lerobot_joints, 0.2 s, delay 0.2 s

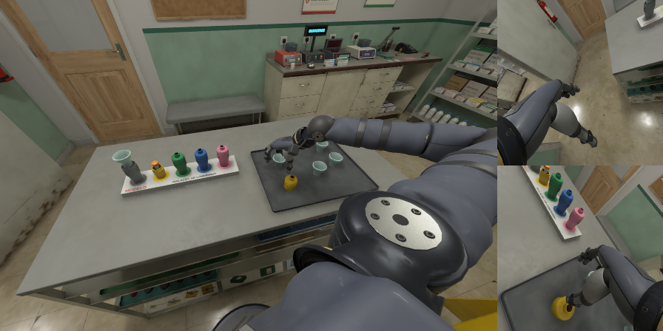R joints 81 106 -93 124 75 -43 17, 398 -444 121, 0 1 -100, 99 11 1, 75, tips 15 2 124, 24 91 126, 7 92 125, -10 40 66, -21 39 60. L joints -28 68 72 118 84 -98 7, 349 506 295, 0 0 -100, -100 0 0, 96, tips 15 12 123, 21 -106 124, 4 -106 125, -13 -107 122, -28 -104 102. Torso joints 726. Base. Head -41 45. Camera 112 -53 580, 54 -46 -70, -65 -76 0
{"right_j1.pos": 80.8, "right_j2.pos": 105.8, "right_j3.pos": -92.8, "right_j4.pos": 123.7, "right_j5.pos": 75.3, "right_j6.pos": -42.6, "right_j7.pos": 17.1, "right_grip.pos": 78, "right_thumb_x.pos": 15.0, "right_thumb_y.pos": 2.0, "right_thumb_z.pos": 124.2, "right_index_x.pos": 23.6, "right_index_y.pos": 91.4, "right_index_z.pos": 125.6, "right_middle_x.pos": 6.8, "right_middle_y.pos": 92.0, "right_middle_z.pos": 125.2, "right_ring_x.pos": -9.6, "right_ring_y.pos": 39.9, "right_ring_z.pos": 65.7, "right_little_x.pos": -20.9, "right_little_y.pos": 38.8, "right_little_z.pos": 59.7, "left_j1.pos": -28.4, "left_j2.pos": 68.2, "left_j3.pos": 71.9, "left_j4.pos": 117.8, "left_j5.pos": 84.4, "left_j6.pos": -98.4, "left_j7.pos": 7.0, "left_grip.pos": 100, "left_thumb_x.pos": 15.0, "left_thumb_y.pos": 12.0, "left_thumb_z.pos": 123.1, "left_index_x.pos": 21.1, "left_index_y.pos": -105.7, "left_index_z.pos": 124.2, "left_middle_x.pos": 4.0, "left_middle_y.pos": -106.2, "left_middle_z.pos": 125.3, "left_ring_x.pos": -12.6, "left_ring_y.pos": -106.9, "left_ring_z.pos": 121.5, "left_little_x.pos": -28.2, "left_little_y.pos": -104.4, "left_little_z.pos": 102.2, "t1.pos": 725.9, "forward.pos": 0.0, "left.pos": 0.0, "turn_left.pos": 0.0, "pan.pos": -40.6, "tilt.pos": 44.7}

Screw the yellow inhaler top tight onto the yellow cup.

{"right_j1.pos": 78.7, "right_j2.pos": 113.1, "right_j3.pos": -98.2, "right_j4.pos": 118.6, "right_j5.pos": 96.5, "right_j6.pos": -35.6, "right_j7.pos": -18.3, "right_grip.pos": 78, "right_thumb_x.pos": 15.0, "right_thumb_y.pos": 2.1, "right_thumb_z.pos": 124.3, "right_index_x.pos": 23.8, "right_index_y.pos": 91.2, "right_index_z.pos": 125.7, "right_middle_x.pos": 6.8, "right_middle_y.pos": 91.8, "right_middle_z.pos": 125.1, "right_ring_x.pos": -9.6, "right_ring_y.pos": 39.9, "right_ring_z.pos": 65.7, "right_little_x.pos": -20.7, "right_little_y.pos": 38.7, "right_little_z.pos": 59.7, "left_j1.pos": -28.5, "left_j2.pos": 68.2, "left_j3.pos": 71.8, "left_j4.pos": 117.8, "left_j5.pos": 84.3, "left_j6.pos": -98.4, "left_j7.pos": 7.0, "left_grip.pos": 100, "left_thumb_x.pos": 15.0, "left_thumb_y.pos": 12.0, "left_thumb_z.pos": 123.1, "left_index_x.pos": 21.1, "left_index_y.pos": -105.7, "left_index_z.pos": 124.2, "left_middle_x.pos": 4.0, "left_middle_y.pos": -106.2, "left_middle_z.pos": 125.3, "left_ring_x.pos": -12.6, "left_ring_y.pos": -106.9, "left_ring_z.pos": 121.5, "left_little_x.pos": -28.2, "left_little_y.pos": -104.4, "left_little_z.pos": 102.2, "t1.pos": 725.9, "forward.pos": 0.0, "left.pos": 0.0, "turn_left.pos": 0.0, "pan.pos": -40.6, "tilt.pos": 44.7}
